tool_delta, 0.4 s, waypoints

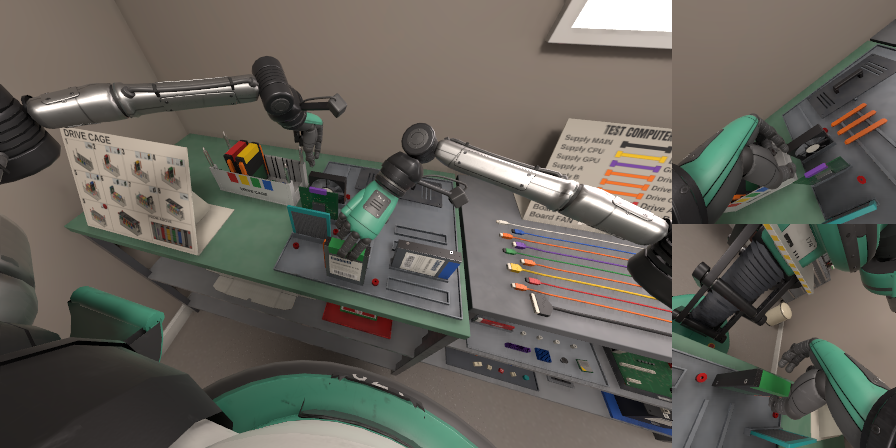R 36 387 271, -28 94 18, -55 -1 -84, 44, tips 15 17 125, 23 76 125, 6 76 125, -10 40 66, -21 39 59. L -58 328 491, 0 100 0, -27 0 -96, 9, tips 15 -30 124, 15 -63 126, 7 -44 74, -10 -40 66, -21 -39 59. Base. Head 17 49. Camera 562, -1 77 64, 100 1 0

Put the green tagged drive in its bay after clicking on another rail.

R504498501490500470500t500500500r500500499l500500500 L500500500500500500501t500500499i499499500m500500500r500500500l500500500 B500500500 E500499
